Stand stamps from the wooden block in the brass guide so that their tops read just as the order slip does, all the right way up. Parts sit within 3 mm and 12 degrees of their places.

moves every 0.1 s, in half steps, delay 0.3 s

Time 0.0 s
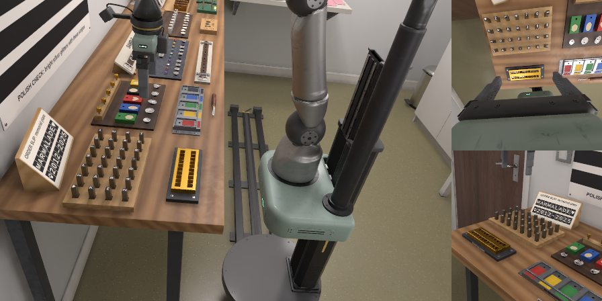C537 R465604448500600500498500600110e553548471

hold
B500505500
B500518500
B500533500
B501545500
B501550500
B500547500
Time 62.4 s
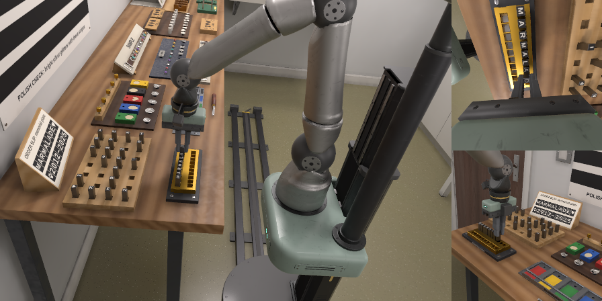C537 R487657454500600500400500499011e561546447

R500506500500500500508
hold
R500500500
hold
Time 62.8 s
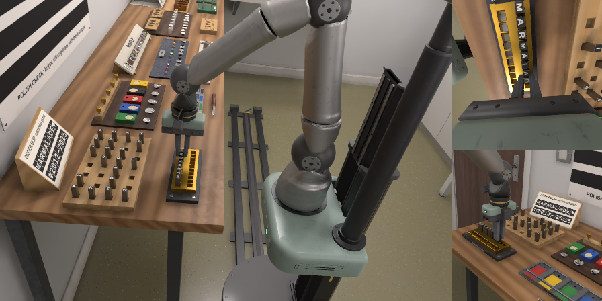C537 R487660454500600500400500499011e559547448

hold
hold
hold
hold
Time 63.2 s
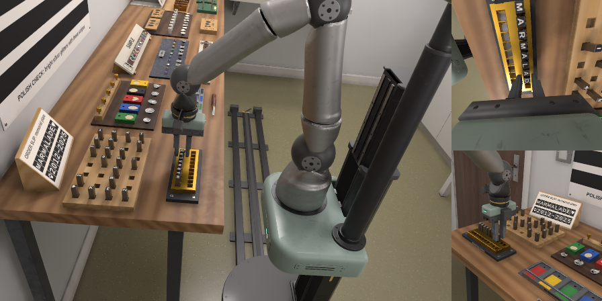C537 R487661454500600500400500499019e559547448

hold
R500482500
R500464500
R496460502
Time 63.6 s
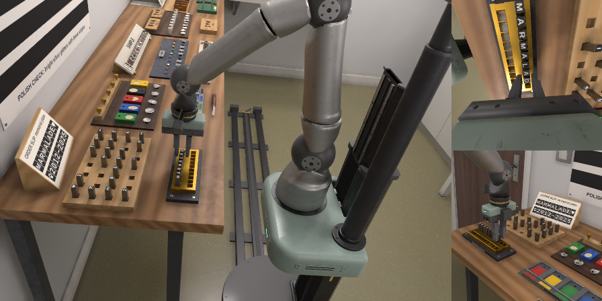C537 R487661454500600500400500499019e559547448

R485466506500500500504
R464482511
R444496518
R422502527
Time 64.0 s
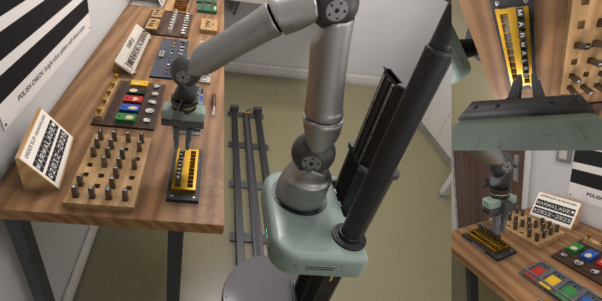C537 R486653455500600500400500499019e562546447

R410500530
R403500533
R403500533
R403502533
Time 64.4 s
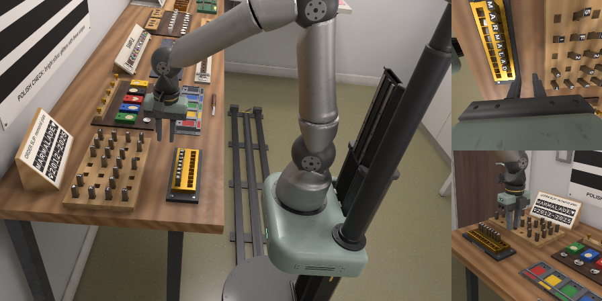C537 R475652458500600500400500499023e553548450

R404502531500498500500
R414506528
R426512525499500502500
R450516517
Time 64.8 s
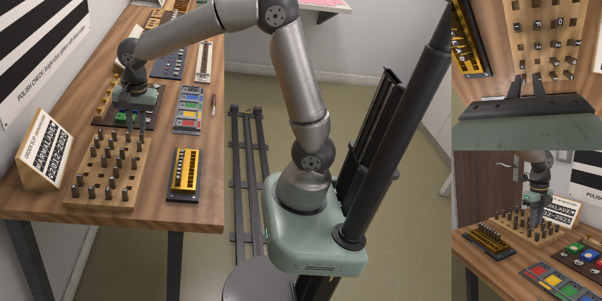C537 R450652466500600500400500499023e534555455

R470516510
R488508503
hold
R500500500
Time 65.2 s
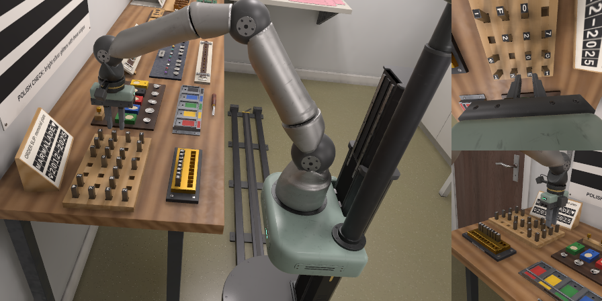C537 R436655471500600500400500498023e521564459

hold
R500502500
R500518500
R500532500
R500530500
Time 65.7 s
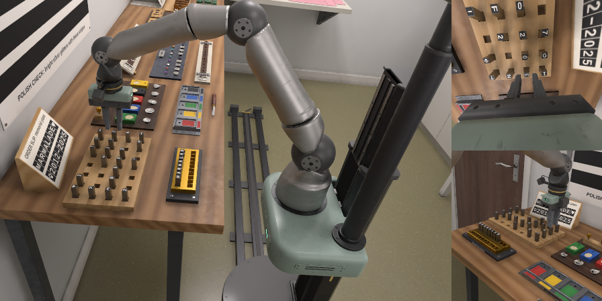C537 R435656472500600500400500498023e519565460

R500518500
R500510500
hold
hold
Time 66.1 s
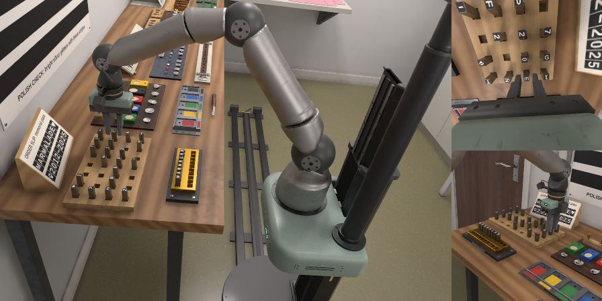C537 R435661472500600500400500498023e518566460

R500500500500500500477
hold
hold
hold
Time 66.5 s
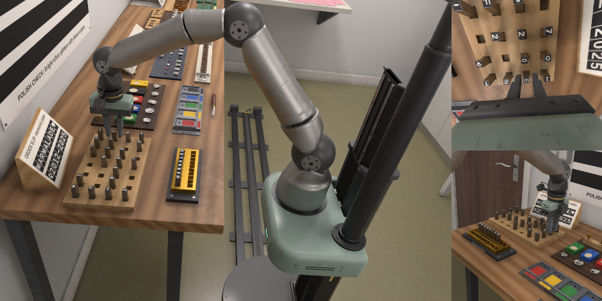C537 R435662472500600500400500498023e517567460

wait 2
R500488500
R501472498
R504454498
R511444498
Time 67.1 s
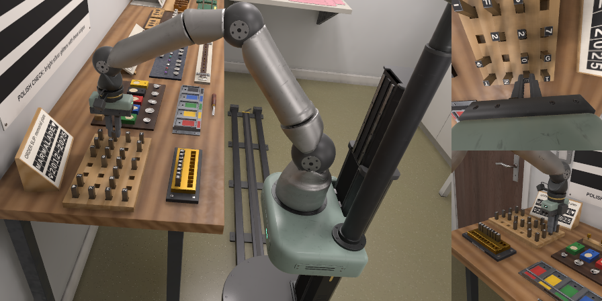C537 R435662472500600500400500498011e517567460

R530446493
R552458487
R577476480
R592492477
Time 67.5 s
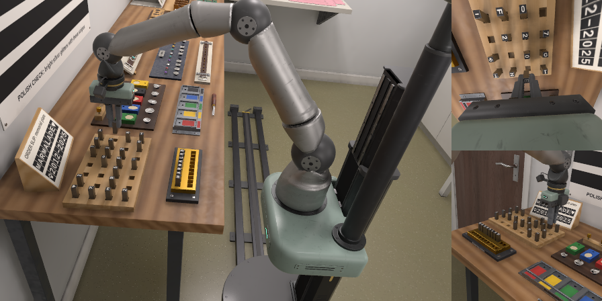C537 R437651471500600500400500498011e521564459

R599498474
R599500474
R599500474501502498500
R595500476
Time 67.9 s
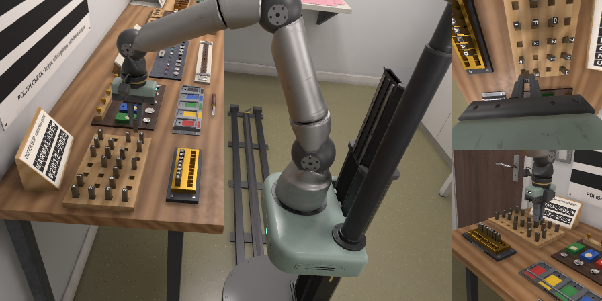C537 R455647466499600500400499498011e536555456

R587502477
R574504481
R551506485
R530506493
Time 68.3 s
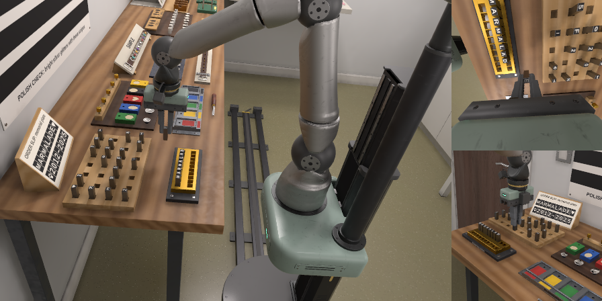C537 R477647461500600501400500499011e555548450

R512504497
hold
hold
R500518500
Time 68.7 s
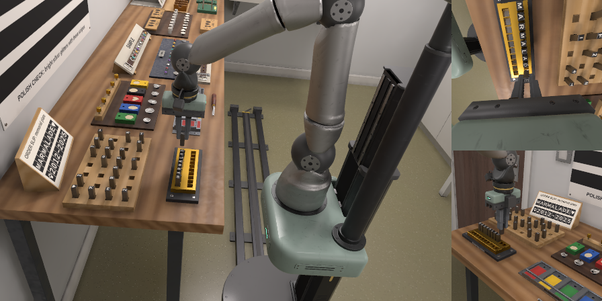C537 R487649458500600500400500499011e565546446

R500536500
R499540502
R499534502
R500528500
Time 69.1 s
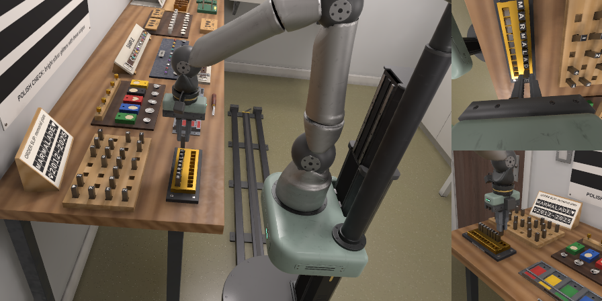C537 R487651458500600500400500499011e564546447

R500520500
R500514500
R500512500500500500510
R500506500500500500508
